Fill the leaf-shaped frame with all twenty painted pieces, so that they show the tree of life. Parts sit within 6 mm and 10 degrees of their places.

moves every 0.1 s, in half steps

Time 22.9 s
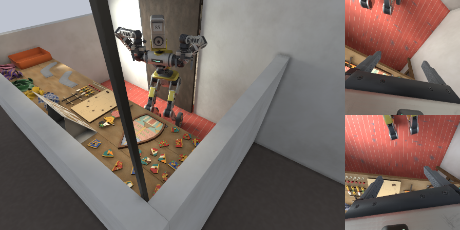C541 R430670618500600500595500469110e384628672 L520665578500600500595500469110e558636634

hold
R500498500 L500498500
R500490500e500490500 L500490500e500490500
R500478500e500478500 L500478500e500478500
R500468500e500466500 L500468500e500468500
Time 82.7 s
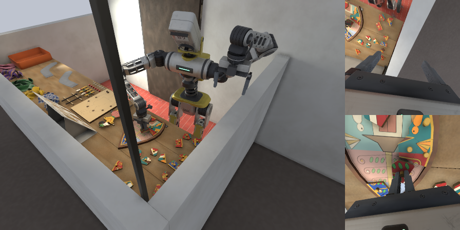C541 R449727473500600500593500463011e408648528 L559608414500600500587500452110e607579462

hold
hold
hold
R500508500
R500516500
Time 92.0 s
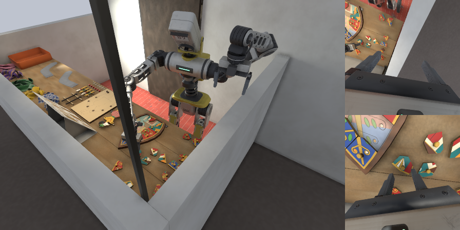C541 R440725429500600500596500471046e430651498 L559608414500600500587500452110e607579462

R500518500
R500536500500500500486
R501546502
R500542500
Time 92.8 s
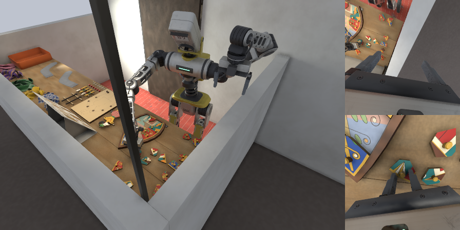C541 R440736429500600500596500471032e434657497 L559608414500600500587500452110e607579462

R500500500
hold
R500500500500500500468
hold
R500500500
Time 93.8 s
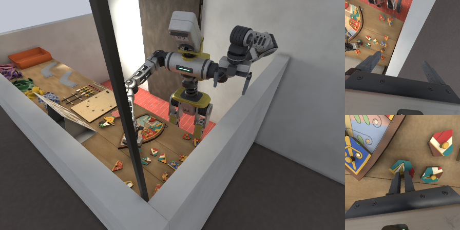C541 R440732429500600500596500470011e432655498 L559608414500600500587500452110e607579462

R490438569500530500500
R486452601500542500500
R485476624502552499500
R484494633501556497500
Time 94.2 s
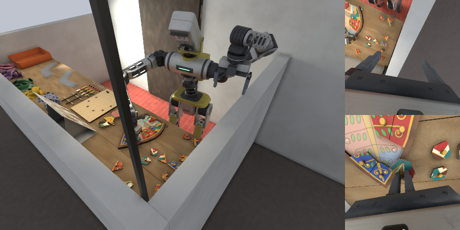C541 R438723449499600499583500445011e415648515 L559608414500600500587500452110e607579462

R484500633501558497500
R483502635502558499500
R483502635502558499500
R483502635502558499500
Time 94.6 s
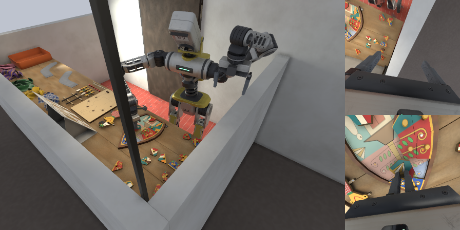C541 R434723477500600499553499416011e404647539 L559608414500600500587500452110e607579462

R484502633502556499500
R486504621502550499500
R488506605500544500500
R493514570500530500500
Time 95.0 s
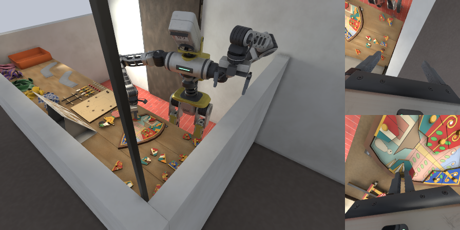C541 R431723502500600499519499402011e403644565 L559608414500600500587500452110e607579462

R496520536502516499500
R498520512
R499516503
R500510500
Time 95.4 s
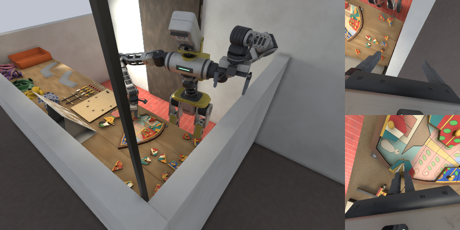C541 R431727507500600500512500401011e404644568 L559608414500600500587500452110e607579462

hold
hold
hold
R499506498
R498516496
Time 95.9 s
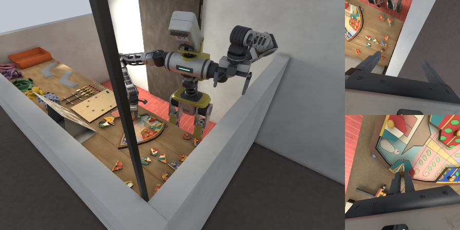C541 R431728507500600500512500401011e404644568 L559608414500600500587500452110e607579462

R499524498
R500526500e499506487
R498520501e499502492
R494512502499500503500e499500498
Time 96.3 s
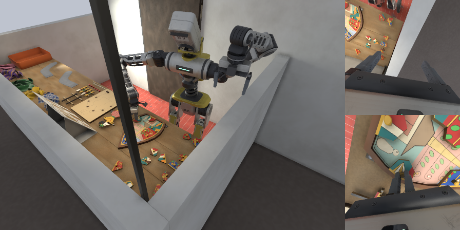C541 R430733507500600500512500401011e404646566 L559608414500600500587500452110e607579462

R497506503
hold
hold
R500502500500500500517
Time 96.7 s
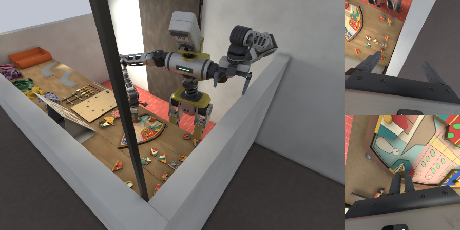C541 R430734507499600500512500401011e404646566 L559608414500600500587500452110e607580462

hold
R500500500
hold
R500490500
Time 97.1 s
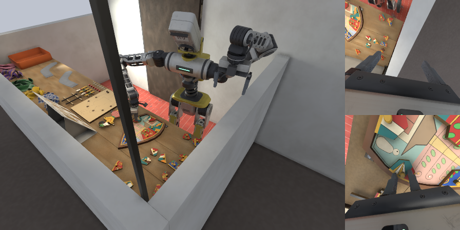C541 R430734507499600500512500401028e404646566 L559608414500600500587500452110e607580462

R500476500
R509462485500498500500
R525450457500494500500
R546456429502490499510
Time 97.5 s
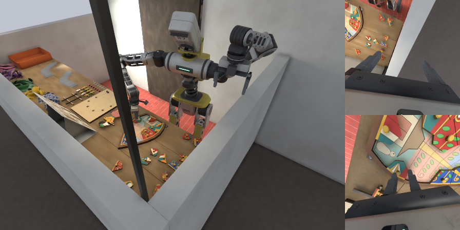C541 R433725501499600499515500401028e403644564 L559608415500600500587500452110e607580462

R557478409502488499500
R564494399500486500500
R567500396500486500500e518514373
R567500396499486498500e531512377
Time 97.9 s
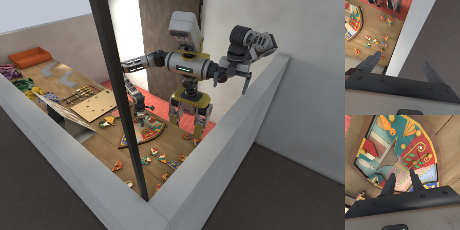C541 R447723480499600500525501403038e405648539 L559608414500600500587500452110e607579462

R565500397499486498500
R568500398500484500500
R567500396498484501500
R567500396497484499500
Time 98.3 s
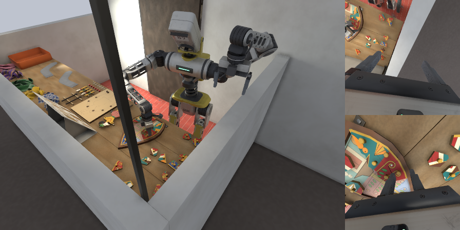C541 R461724458499600500535501406038e415651515 L559608414500600500587500452110e607579462

R565500397497486499500
R565500397500486500500
R565500397500484500500
R566504399497484499500
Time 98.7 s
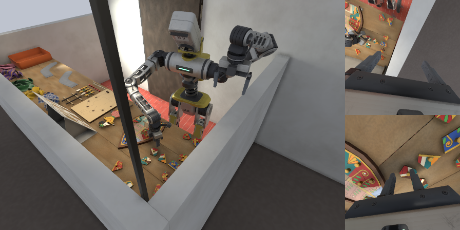C541 R475723436500600501545501411038e433653496 L559608414500600500587500452110e607579462

R563510402497486499500
R553524415498488501500
R537544439498490501500
R519552464
